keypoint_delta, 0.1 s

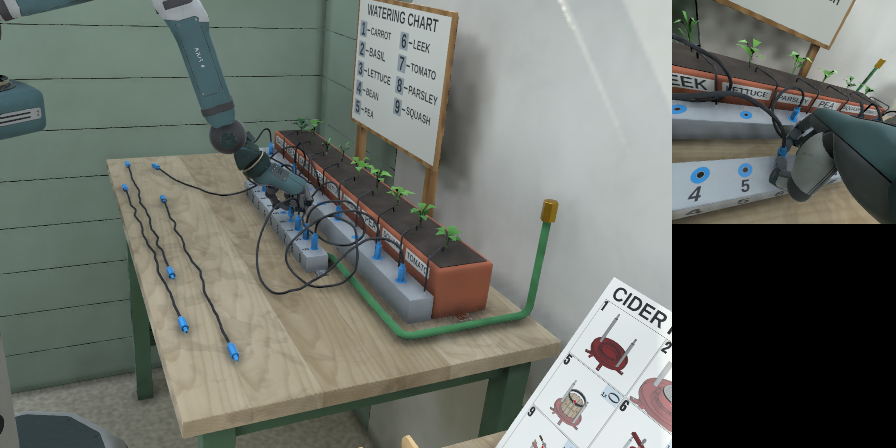R -66 552 1351, 10 94 33, 98 -3 -21, 3, tips 18 34 107, 19 58 109, 7 45 62. Base. Camera 1427, 2 39 92, 100 -6 0

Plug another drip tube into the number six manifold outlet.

R500502498503500500495500502t501506497i501494497m500500500 B500500500
